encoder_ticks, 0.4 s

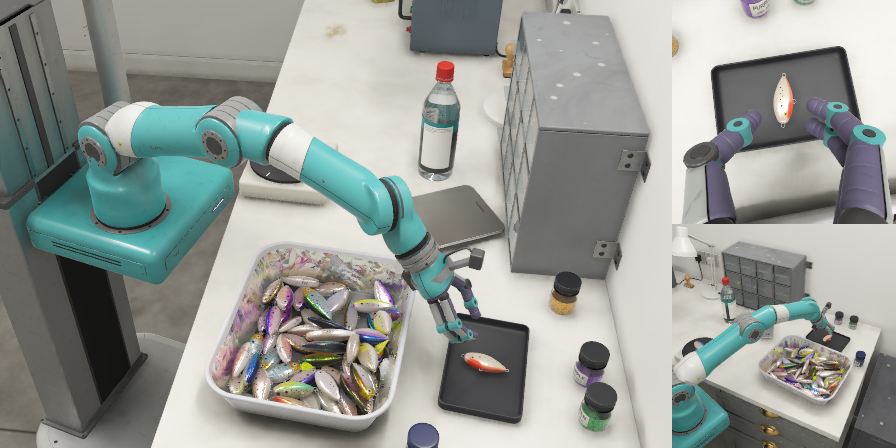R joints 12 61 41 -1 47 58, 728 -110 89, 63 0 -78, 2 -100 1, 35, tips 0 -25 123, 10 24 123, -10 24 123. Torso joints 523. Camera 844 -917 936, -29 71 -64, 93 38 0
2183,2744,2515,2042,2581,2711,35,0,-25,123,10,24,123,-10,24,123,523

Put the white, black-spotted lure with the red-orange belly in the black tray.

2184,2714,2518,2027,2615,2707,35,0,-26,122,10,24,123,-10,24,123,523
